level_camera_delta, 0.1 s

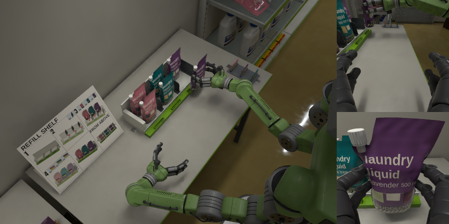R 155 1215 1069, -78 21 59, 61 0 79, 77, tips 18 -47 147, 18 45 147, -18 46 147, -18 -46 147. L 14 1278 633, 59 21 78, 80 0 -60, 124, tips 18 70 146, 18 -70 146, -18 -70 146, -18 70 147. Base. Camera 2195, 0 83 56, 100 0 0

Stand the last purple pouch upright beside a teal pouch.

R470511526500500500485t500504500i500495500m500495500r500505500 L500500500i500499500m500500500r500500500 B500500500
